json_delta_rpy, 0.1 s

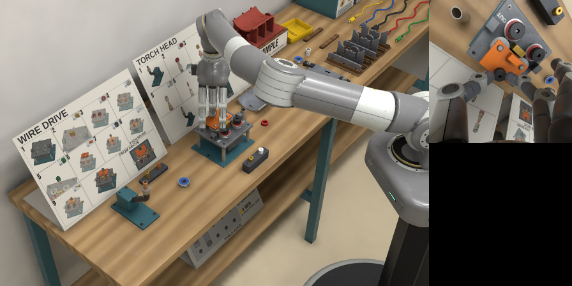R 481 -462 992, 3 10 -99, 28 96 11, 19, tips 0 -23 176, 30 95 176, 0 19 177, -30 98 175. Base. Camera 878 988 2221, -20 -71 -68, -96 26 0

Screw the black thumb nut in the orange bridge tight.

{"arm": {"position": {"x": 0.1, "y": -0.1, "z": 1.3}, "rotation": {"roll": 0.0, "pitch": 0.0, "yaw": 5.6}, "grip": 0.03, "thumb": {"thumb_x": 0.0, "thumb_y": -2.1, "thumb_z": 1.0}, "middle": {"middle_x": 0.0, "middle_y": 3.0, "middle_z": 1.5}}}
